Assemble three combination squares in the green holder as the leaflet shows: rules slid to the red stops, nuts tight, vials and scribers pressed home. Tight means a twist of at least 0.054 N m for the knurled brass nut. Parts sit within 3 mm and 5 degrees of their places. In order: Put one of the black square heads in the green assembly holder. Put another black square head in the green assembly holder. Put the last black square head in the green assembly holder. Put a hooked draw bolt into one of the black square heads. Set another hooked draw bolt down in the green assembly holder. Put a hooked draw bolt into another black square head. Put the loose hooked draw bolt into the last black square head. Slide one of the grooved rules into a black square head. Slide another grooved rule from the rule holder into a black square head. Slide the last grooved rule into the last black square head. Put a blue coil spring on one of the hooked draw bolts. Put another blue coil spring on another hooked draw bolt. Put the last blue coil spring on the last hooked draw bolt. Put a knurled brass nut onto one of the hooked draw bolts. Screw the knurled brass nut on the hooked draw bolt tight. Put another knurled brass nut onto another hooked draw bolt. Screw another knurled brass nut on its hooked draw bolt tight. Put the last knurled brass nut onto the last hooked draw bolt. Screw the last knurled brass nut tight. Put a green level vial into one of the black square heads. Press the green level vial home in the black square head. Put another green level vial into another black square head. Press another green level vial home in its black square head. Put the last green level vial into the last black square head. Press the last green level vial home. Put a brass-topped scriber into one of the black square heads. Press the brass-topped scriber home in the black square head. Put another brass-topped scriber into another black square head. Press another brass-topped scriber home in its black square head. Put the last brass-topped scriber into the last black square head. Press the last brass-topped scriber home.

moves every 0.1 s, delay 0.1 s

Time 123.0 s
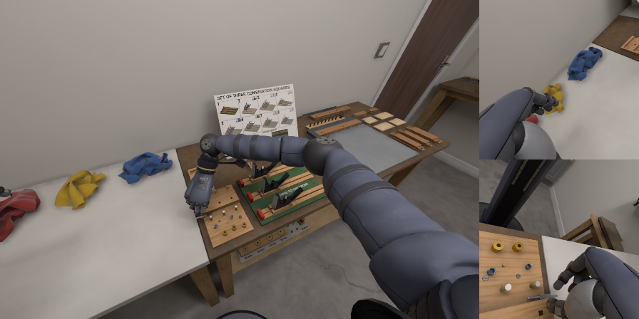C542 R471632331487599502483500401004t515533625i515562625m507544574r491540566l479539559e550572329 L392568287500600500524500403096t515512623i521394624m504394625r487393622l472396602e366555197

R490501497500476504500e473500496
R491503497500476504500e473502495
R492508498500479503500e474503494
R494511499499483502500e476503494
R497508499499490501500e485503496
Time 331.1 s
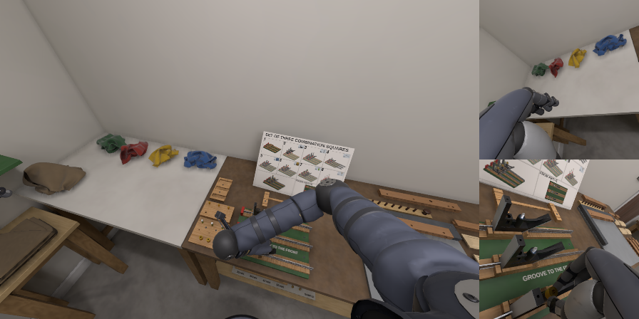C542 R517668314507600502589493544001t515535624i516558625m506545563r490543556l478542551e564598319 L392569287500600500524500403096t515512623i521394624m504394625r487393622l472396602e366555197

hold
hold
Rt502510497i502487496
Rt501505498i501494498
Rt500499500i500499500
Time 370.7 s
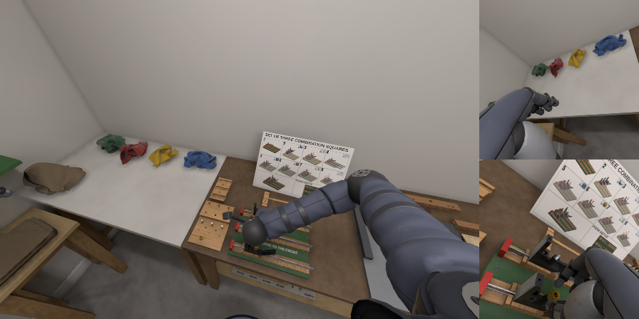C542 R522667334503600507536493593010t516530624i516565625m506544569r490540562l479540557e583588319 L392569287500600500523500403096t515512623i521394624m504394625r487393622l472396602e366555197

R500498500500447501500r500500502
R500498500499447501500m500501502r500500501l500500501e544477480
R500497500499446501500
R501498501500446501500e516470495
R500499502500447501500m500501501
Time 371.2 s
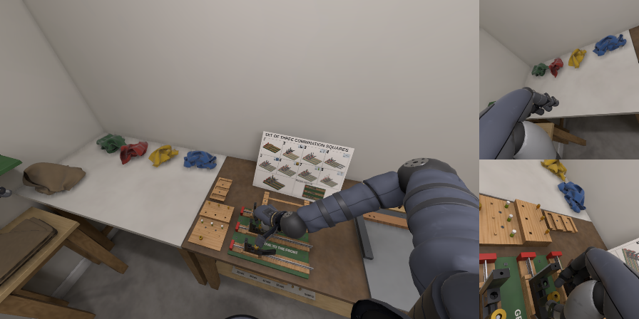C542 R521666334497600506440494579010t516530624i516565625m506543573r490540566l478539559e604573313 L392569287500600500523500403096t515512623i521394624m504394625r487393622l472396602e366555198

R499500502499447501500
R499500502499447500500
R499500503499447500500i499501501e464483522 Le499500500
R498500503499446500500e469501517 Le500499500
R500502501499446500500e475516511
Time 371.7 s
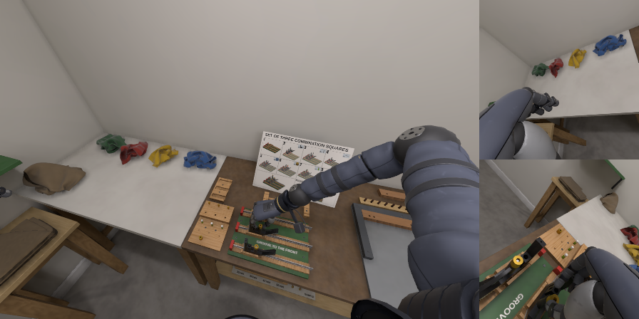C542 R521666334493600500401493491010t516530624i515565625m507544574r490540566l478539559e594558321 L392569287500600500524500403096t515512623i521394624m504394625r487393622l472396602e366555197

R501502501499447499500t499499501e476527508 Le500502501
R500503501500447499500e472532508
R499503501500447499500e464525509
R498502501499447500500
R497502501499447500500
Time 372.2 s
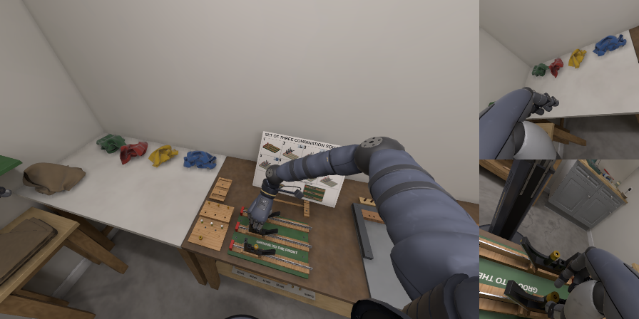C542 R522667333497600495455494411011t515528625i515565626m507544574r490540566l478539559e579570326 L392568287500600500523500403096t515512623i521394624m504394625r487393622l472396602e366556198

R496502500500452500500e459508506
R497500500500471499500e477507502
hold
R500500500500499500500
hold
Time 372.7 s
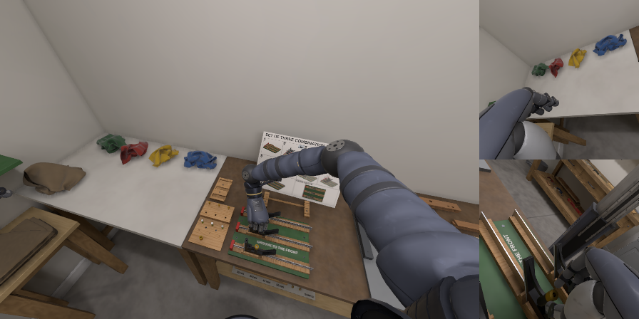C542 R522668334502600493519493402011t515528625i515565626m507544574r490540566l478539559e564573329 L392569287500600500524500403096t515512623i521394624m504394625r487393622l472396602e366556198

Rt500507500i501494500
hold
Rt500507500i501493500
Rt500501499i500493499
Rt501506498i501494498
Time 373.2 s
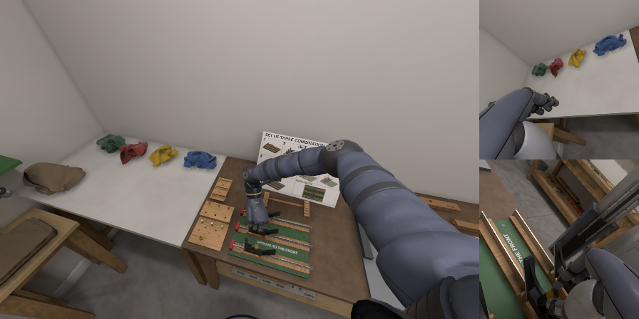C542 R522668334502600494519493402004t515533625i516561626m507544574r490540566l478539559e564573329 L392569287500600500524500403096t515512623i521394624m504394625r487393622l472396602e366556198

Rt501512496i502490496m500500497r500500498l501500498
Rt502519494i502487495r500500497
Rm500500497l501501497
R500500499500505500500t502517495m500500497r500500497
R500500499500525500500t502516495m500500497r500500497l500500498
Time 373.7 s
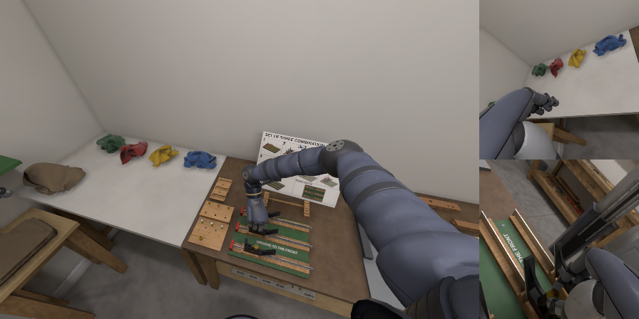C542 R522668334502600494519493402002t515534624i516559626m507544572r490540563l479540557e563573329 L392569287500600500524500403096t515512623i521394624m504394625r487393622l472396602e366556197

R500500499500544500500i503486495m500500497l500500498
R501500500500552501500t502515495m500500497r500500497l500500498
R501500500501554501500
R501500500501554500500m500500497r500500497l500501498
R500500499500553500500e545491481
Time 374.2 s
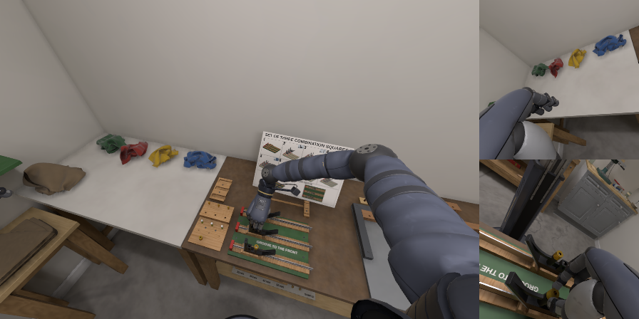C542 R521668334497600495447494416002t514535624i517559626m507544567r491540560l479540554e582573324 L392569287500600500523500403096t515512623i521394624m504394625r487393622l472396602e366556197

R499500499500553501500t504515495m500500497r499501498l500501498
R499500499501553501500
R499500499501551501500
R498500499500548501500m500501499r500501499l500501499
R497499500500543501500e484473513
